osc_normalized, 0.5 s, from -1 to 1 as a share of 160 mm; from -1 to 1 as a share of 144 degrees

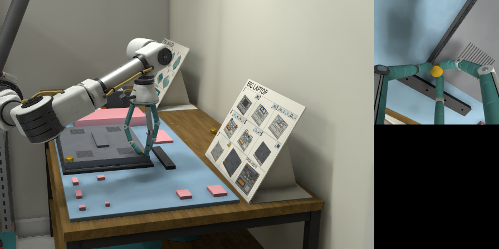R 546 -418 58, 0 0 -100, -6 100 0, 18, tips 0 -15 198, 14 4 199, -10 13 199. Base. Camera 228 -1886 553, 28 92 -27, 96 -29 1

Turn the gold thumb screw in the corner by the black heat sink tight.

[-0.001, 0.001, 0.030, 0.000, 0.000, 0.002, 0.64, 0.000, -0.042, 0.007, 0.038, 0.037, 0.002, -0.056, 0.008, 0.005, 0.000, 0.000, 0.000]
